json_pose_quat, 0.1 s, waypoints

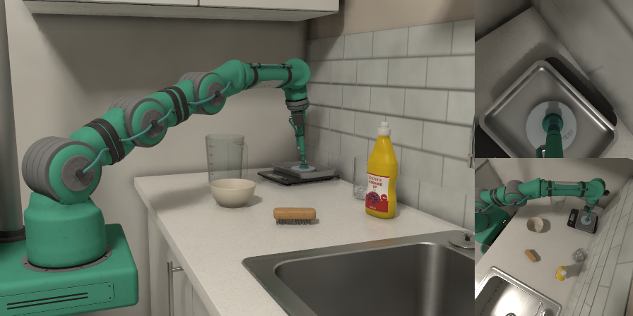R 789 397 28, 20 11 -97, 88 -46 13, 40. Camera 80 -1001 345, 32 93 -18, 95 -32 0
{"arm": {"position": [0.789, 0.397, 0.028], "rotation": [0.005, 0.847, 0.519, 0.115], "gripper": 0.040}}

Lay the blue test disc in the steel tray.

{"arm": {"position": [0.784, 0.395, 0.051], "rotation": [0.002, 0.849, 0.515, 0.116]}}
